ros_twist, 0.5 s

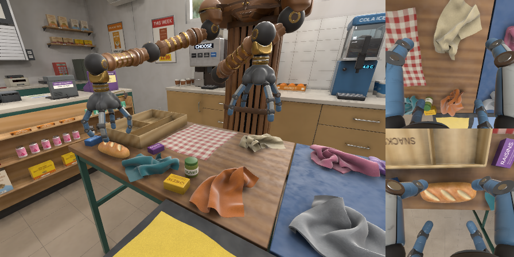R 868 -315 109, 0 0 -100, 69 73 0, 131, tips 0 -76 179, 75 0 179, 0 76 179, -75 0 179. L 520 216 199, 0 0 -100, -71 71 0, 195, tips 0 110 179, 110 0 179, 0 -110 179, -110 0 179. Base. Camera 1256 401 391, -77 -53 -36, -56 83 -2

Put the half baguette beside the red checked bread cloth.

right_twist: {linear: {x: 0.002, y: 0.000, z: -0.056}, angular: {x: 0.00, y: 0.00, z: 0.00}}
right_gripper: {position: 0.121}
right_thumb: {thumb_x: 0.000, thumb_y: 0.009, thumb_z: 0.000}
right_index: {index_x: -0.007, index_y: 0.000, index_z: 0.001}
right_middle: {middle_x: 0.000, middle_y: -0.007, middle_z: 0.001}
right_ring: {ring_x: 0.007, ring_y: 0.000, ring_z: 0.001}
left_twist: {linear: {x: 0.000, y: 0.000, z: 0.000}, angular: {x: 0.00, y: 0.00, z: 0.00}}
left_gripper: {position: 0.195}
left_thumb: {thumb_x: 0.000, thumb_y: 0.000, thumb_z: 0.000}
left_index: {index_x: 0.000, index_y: 0.000, index_z: 0.000}
left_middle: {middle_x: 0.000, middle_y: 0.000, middle_z: 0.000}
left_ring: {ring_x: 0.000, ring_y: 0.000, ring_z: 0.000}
cmd_vel: {linear: {x: 0.000, y: 0.000}, angular: {z: 0.000}}
